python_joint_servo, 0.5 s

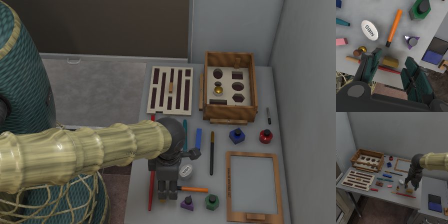R joints 154 38 18 127 -58 -51 47, 572 -278 69, 0 0 -100, -1 -100 0, 56. Torso joints 481. Camera 591 -820 1074, -2 62 -78, 100 1 -1
arm.servo_j([2.688, 0.670, 0.306, 2.221, -1.013, -0.894, 0.816])
arm.gripper.move(0.056)
torso.move(0.481)

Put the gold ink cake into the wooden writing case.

arm.servo_j([2.681, 0.663, 0.303, 2.222, -1.018, -0.885, 0.821])
